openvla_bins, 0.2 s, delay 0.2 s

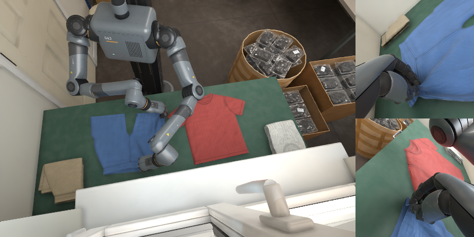R -106 -36 1031, -3 38 93, 100 -2 4, 0, tips 17 52 119, 25 62 123, 6 60 123, -14 59 121. L -149 228 932, -1 37 93, 98 -19 8, 0, tips 16 -49 122, 25 -63 124, 6 -63 124, -14 -59 121. Base. Camera 974, 1 -38 -93

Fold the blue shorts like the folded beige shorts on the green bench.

118 123 114 129 127 129 0 128 128 128 128 128 128 128 128 128 128 128 128 123 125 120 128 128 128 0 128 128 128 128 128 128 128 128 128 128 128 128 128 128 128
